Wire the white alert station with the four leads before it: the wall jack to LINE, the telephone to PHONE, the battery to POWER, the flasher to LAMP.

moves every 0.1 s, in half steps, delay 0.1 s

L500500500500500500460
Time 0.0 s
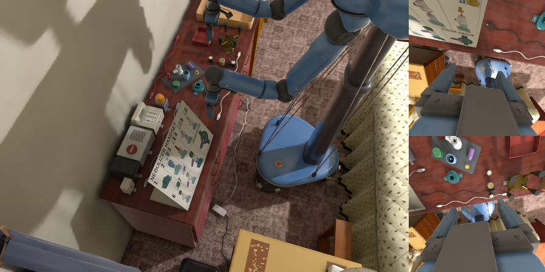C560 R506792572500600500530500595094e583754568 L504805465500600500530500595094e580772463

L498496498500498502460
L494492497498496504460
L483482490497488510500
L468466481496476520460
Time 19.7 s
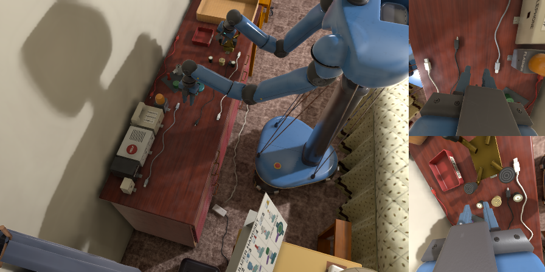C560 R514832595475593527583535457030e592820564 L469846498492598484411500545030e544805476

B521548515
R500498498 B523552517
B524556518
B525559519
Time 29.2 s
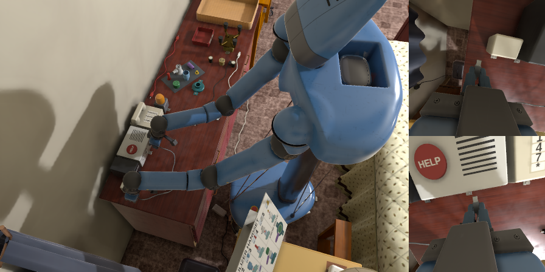C560 R431854443479598507530500595013e518804468 L412853377483598505529500596013e501804380

R490506477 L505508528
R487514467 L508516539500502500500
R487518465498500502500 L506522542
R489520469 L505524536
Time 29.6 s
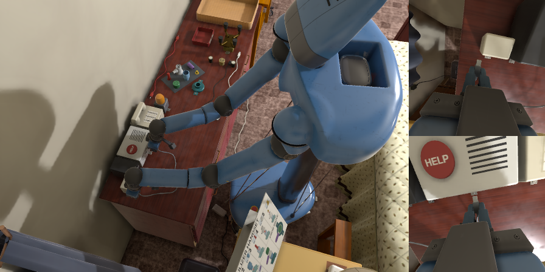C560 R429856437479598507530499595013e515800464 L413855384483598505530500595013e502806383

R492514481 L502516524
R493508491 L497508514
R494502497 L495502507
R492500501 L492500503
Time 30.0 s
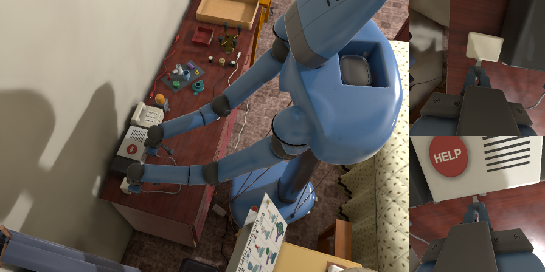C560 R427859434478597507530500595013e513796462 L413859388483598505530500595013e502806385

R490500505 L490500503
R488498505 L488500505
R482500506 L482498506
R475500508502500502500 L474500506500500502500
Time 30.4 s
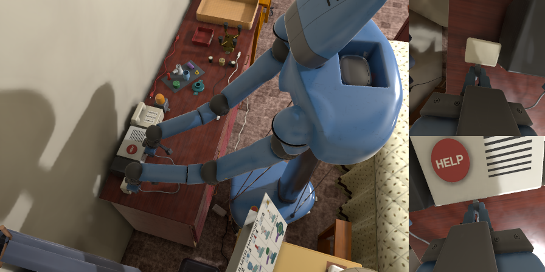C560 R424859434478597506530500595013e510793462 L410859389484599505530500595013e499803385

R469500511503500506500 L469500509501500506500
R467502511 L465500509501500508500
R467502509501500508500 L469500507
hold
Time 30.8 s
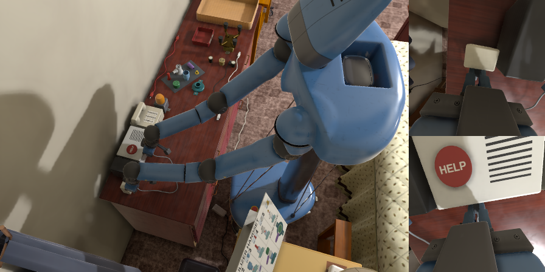C560 R423859435478597507529500596013e507788461 L409859390483598505530500595013e497800385

hold
hold
R488500503 L486500503
R498502500500500504513 L496500500503500508513
